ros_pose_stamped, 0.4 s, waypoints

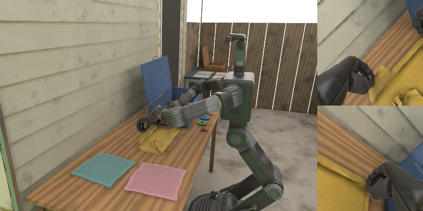R 558 -122 826, 19 -2 -98, 97 -12 19, 0, tips 16 43 123, 21 57 125, 4 56 124, -12 52 122, -28 54 109. L 566 132 883, 20 -7 -98, -92 33 -21, 0, tips 15 -43 122, 22 -56 125, 4 -55 124, -12 -53 122, -28 -54 110. Base. Camera -62 1545 1572, 33 -89 -31, -94 -35 1
right_pose: {position: {x: 0.5581, y: -0.1225, z: 0.8255}, orientation: {x: 0.746, y: 0.658, z: 0.065, w: 0.073}}
right_gripper: {position: 0.0000}
right_thumb: {thumb_x: 0.0157, thumb_y: 0.0428, thumb_z: 0.1226}
right_index: {index_x: 0.0207, index_y: 0.0574, index_z: 0.1248}
right_middle: {middle_x: 0.0038, middle_y: 0.0559, middle_z: 0.1244}
right_ring: {ring_x: -0.0125, ring_y: 0.0520, ring_z: 0.1216}
right_little: {little_x: -0.0278, little_y: 0.0540, little_z: 0.1091}
left_pose: {position: {x: 0.5663, y: 0.1320, z: 0.8827}, orientation: {x: -0.573, y: 0.813, z: -0.085, w: 0.061}}
left_gripper: {position: 0.0000}
left_thumb: {thumb_x: 0.0153, thumb_y: -0.0433, thumb_z: 0.1220}
left_index: {index_x: 0.0215, index_y: -0.0561, index_z: 0.1249}
left_middle: {middle_x: 0.0039, middle_y: -0.0550, middle_z: 0.1238}
left_ring: {ring_x: -0.0125, ring_y: -0.0526, ring_z: 0.1217}
left_little: {little_x: -0.0275, little_y: -0.0545, little_z: 0.1096}
base: {forward: 0.0000, left: 0.0000, turn_left: 0.000}

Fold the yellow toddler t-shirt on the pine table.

right_pose: {position: {x: 0.5549, y: -0.1231, z: 0.8260}, orientation: {x: 0.749, y: 0.655, z: 0.067, w: 0.078}}
right_gripper: {position: 0.0003}
right_thumb: {thumb_x: 0.0162, thumb_y: 0.0484, thumb_z: 0.1207}
right_index: {index_x: 0.0204, index_y: 0.0518, index_z: 0.1228}
right_middle: {middle_x: 0.0040, middle_y: 0.0547, middle_z: 0.1241}
right_ring: {ring_x: -0.0125, ring_y: 0.0519, ring_z: 0.1216}
right_little: {little_x: -0.0277, little_y: 0.0540, little_z: 0.1091}
left_pose: {position: {x: 0.5579, y: 0.1325, z: 0.8874}, orientation: {x: -0.579, y: 0.807, z: -0.090, w: 0.069}}
left_thumb: {thumb_x: 0.0159, thumb_y: -0.0478, thumb_z: 0.1202}
left_index: {index_x: 0.0210, index_y: -0.0508, index_z: 0.1231}
left_middle: {middle_x: 0.0039, middle_y: -0.0545, middle_z: 0.1236}
left_ring: {ring_x: -0.0125, ring_y: -0.0530, ring_z: 0.1217}
base: {forward: -0.0002, left: 0.0000, turn_left: 0.000}
